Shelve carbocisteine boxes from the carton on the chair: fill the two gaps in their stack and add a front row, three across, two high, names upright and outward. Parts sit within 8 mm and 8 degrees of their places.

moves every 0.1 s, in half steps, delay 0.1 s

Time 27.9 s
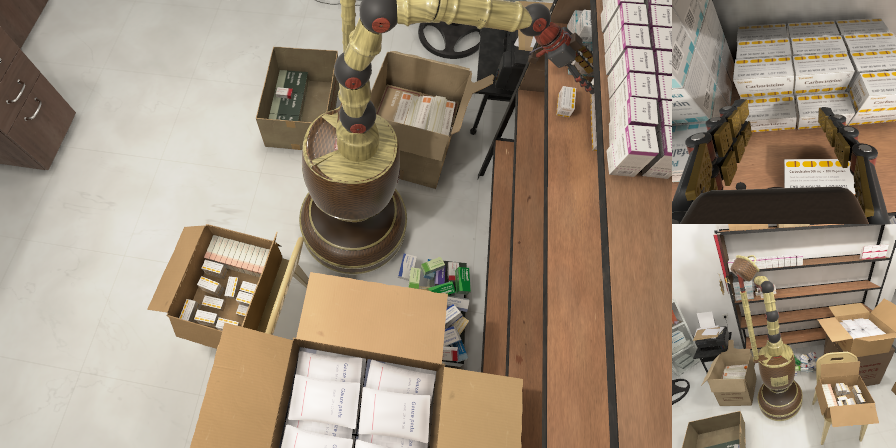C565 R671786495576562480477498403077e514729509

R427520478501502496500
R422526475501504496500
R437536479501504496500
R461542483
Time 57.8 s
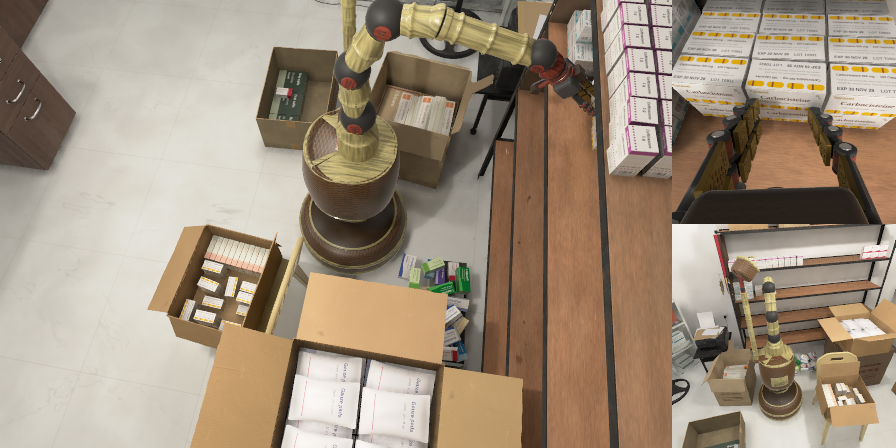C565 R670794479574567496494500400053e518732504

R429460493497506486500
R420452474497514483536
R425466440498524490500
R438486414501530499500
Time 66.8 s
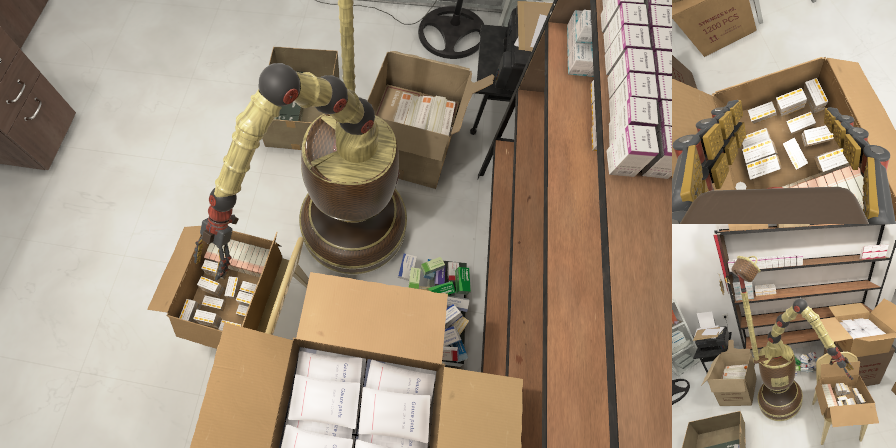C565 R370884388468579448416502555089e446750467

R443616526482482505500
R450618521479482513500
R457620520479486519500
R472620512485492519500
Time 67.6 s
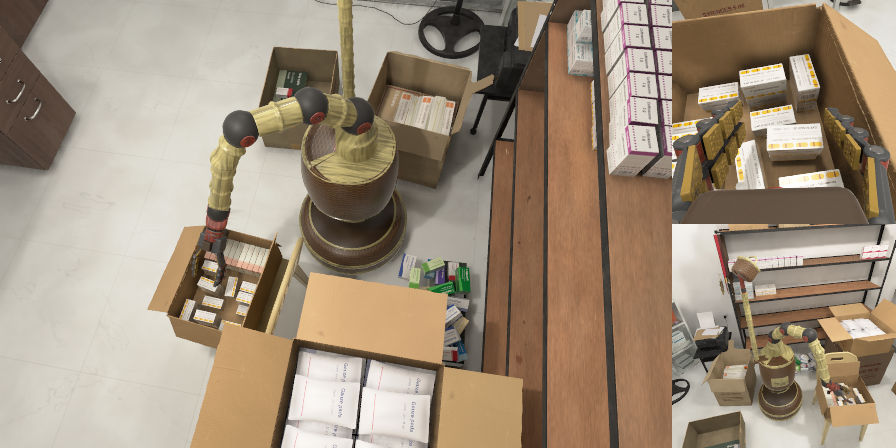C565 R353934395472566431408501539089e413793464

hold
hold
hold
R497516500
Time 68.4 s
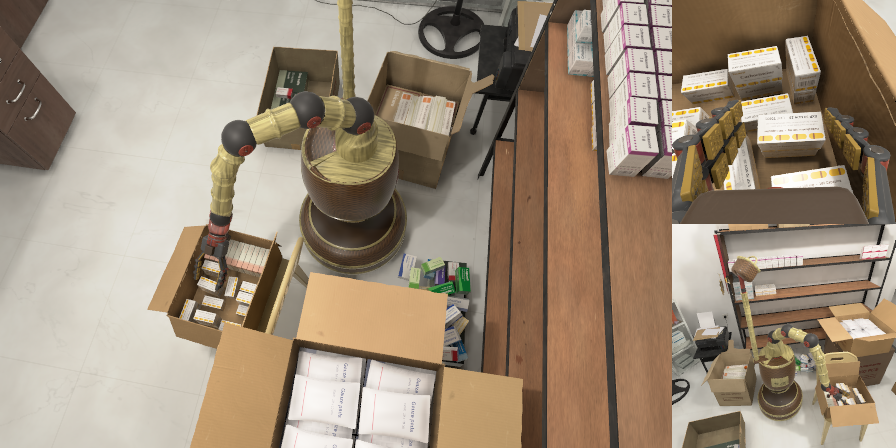C565 R351944395471566430408501539089e410803463

R500530503
R501514501
hold
hold
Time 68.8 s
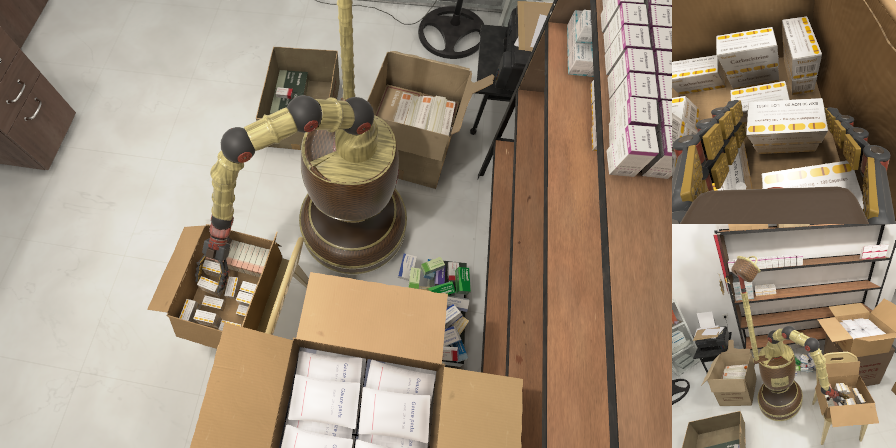C565 R350951395471566430408501539089e408810462

R501496501501500501489
hold
hold
hold
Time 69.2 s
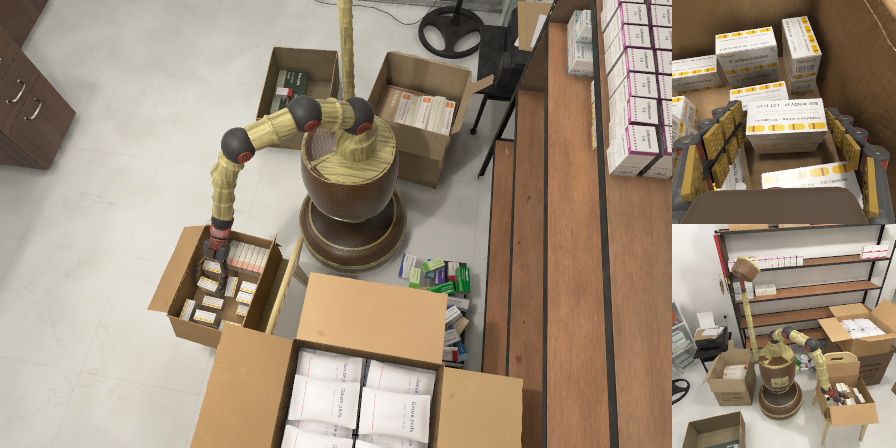C565 R350951395471566431408500539089e408809462

hold
R503496500500500500495
hold
hold
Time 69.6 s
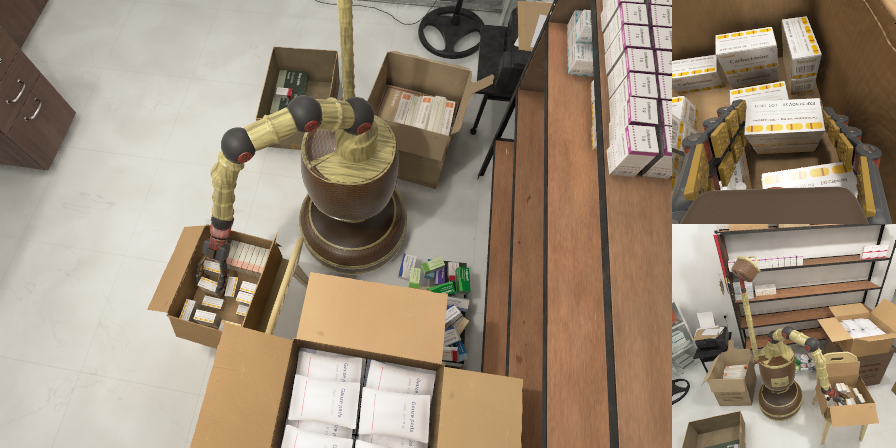C565 R350951395471566431408500539081e408809462

R501492501
R503472500
R506448500
R511426500497506500500
R516418501493512499500
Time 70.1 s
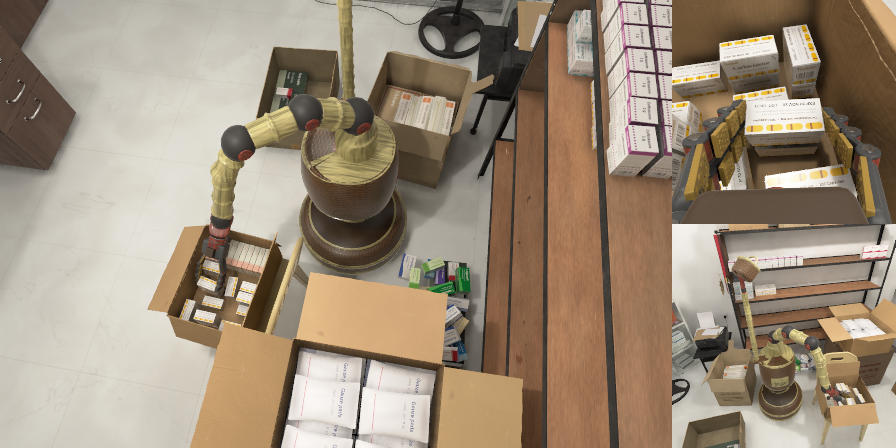C565 R350948395470566431408500539080e409805462

R518416501490522502500
R520418502489530503500
R524416504490534505500
R528410502492534506500
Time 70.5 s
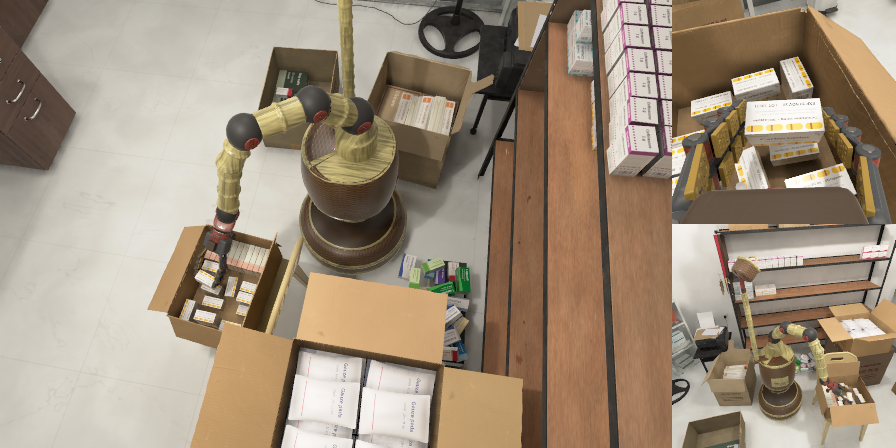C565 R354930395460561432415502553080e418791462

R532400498493532507500
R537396496495530509500
R539394493495522509500
R541394489495514509500
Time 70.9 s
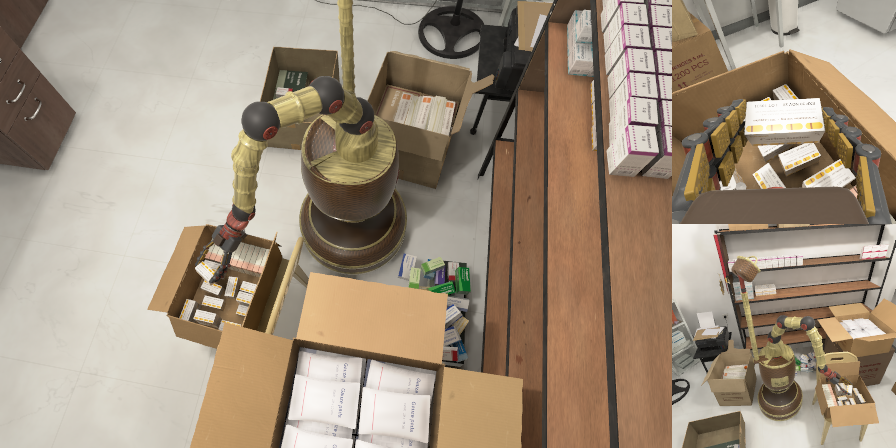C565 R360910395442556441430501571080e434775460

R541394486496504507500
R543394483494498506500
R548396479496494504500
R550400473497490503500
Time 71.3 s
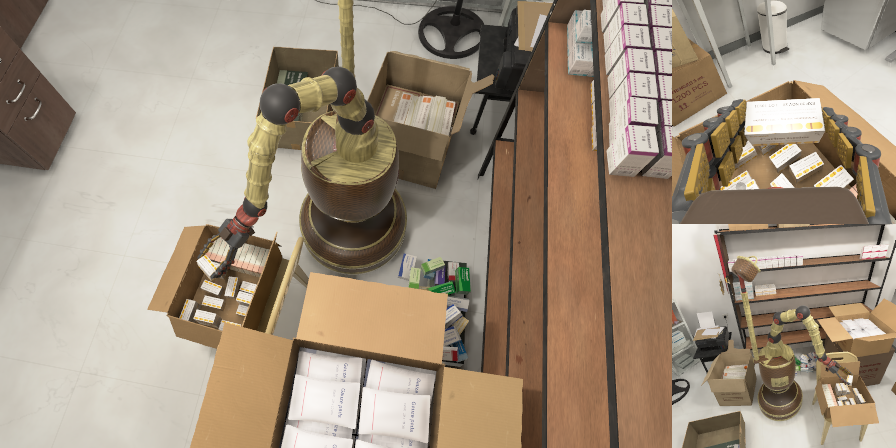C565 R369889393436551443434500575080e449761464

R554402469499488501500
R559406467500488500500
R560408466501488499500
R558416464503488497500
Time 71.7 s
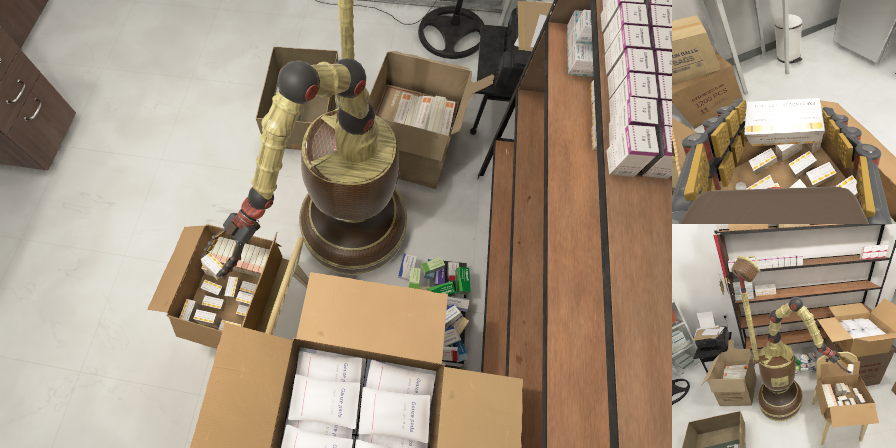C565 R380870387439549438429500570080e463748471

R550432470503490497500e540464524
R536450479501492499500
R519472488
hold
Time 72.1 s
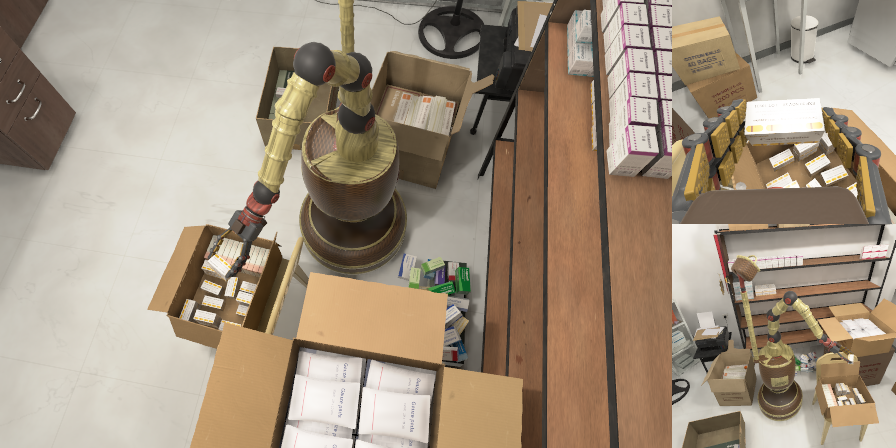C565 R390856381444551435424500565080e473740477

hold
hold
R522480482500494500500
R547466459500490500500
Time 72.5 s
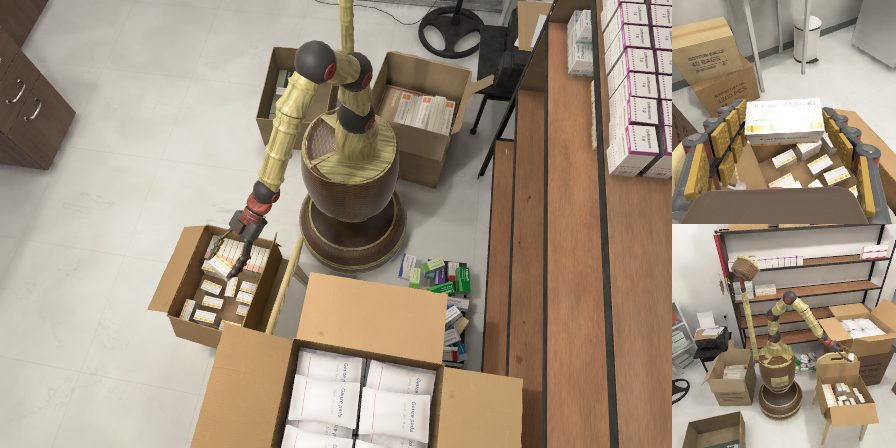C565 R391855380445552435424500565080e473740478

R576448434500484500500
R598438417499478501500
R615432411499474501500
R624434413497474500500
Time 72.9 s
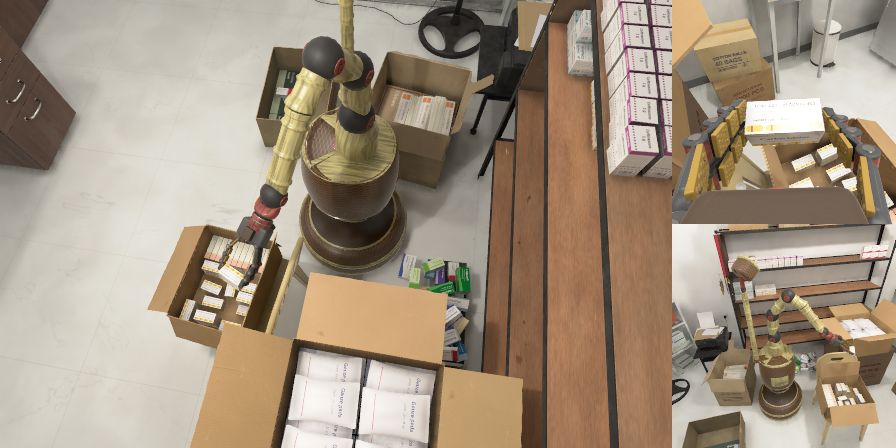C565 R405847368452552429417500556080e480738479

R629436419497474500500
R634440426496472502500
R640444431496472502500
R644446438494472500500
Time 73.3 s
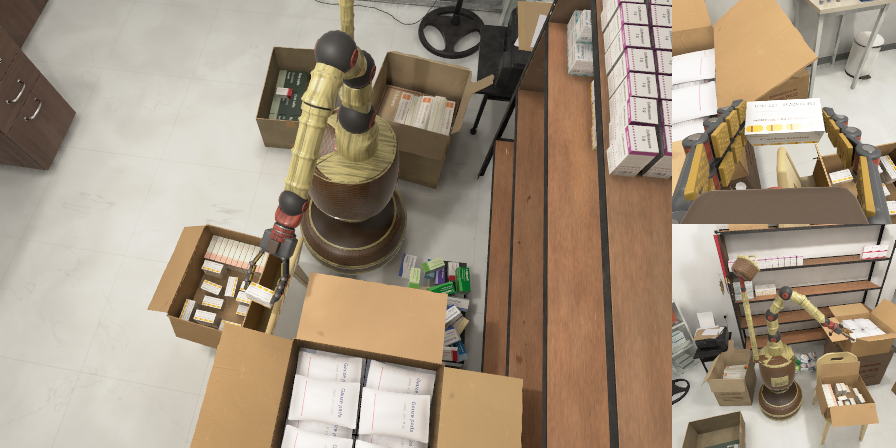C565 R431834351465550421409499541080e487735481

R650452446494472500500
R654456453494472500500
R659460460497472500500
R660464467499472499500
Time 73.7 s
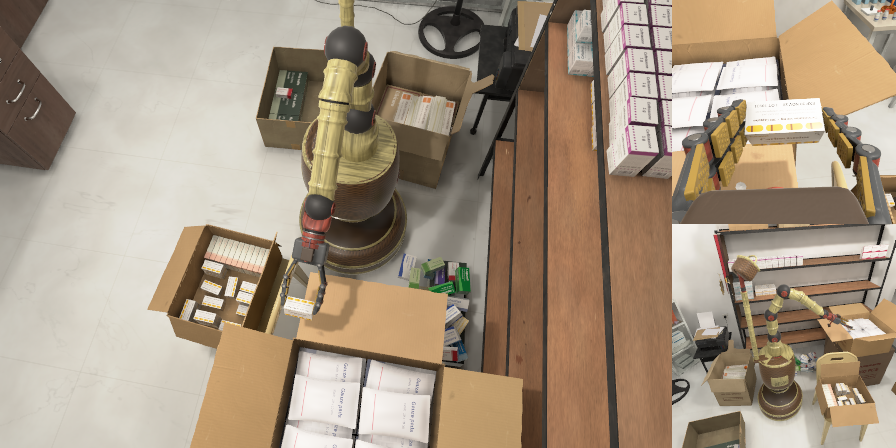C565 R461825339480547414403500523080e493734483

R662468477499472499500
R664470487501472499500
R664472496506472500500
R656472501508472500500
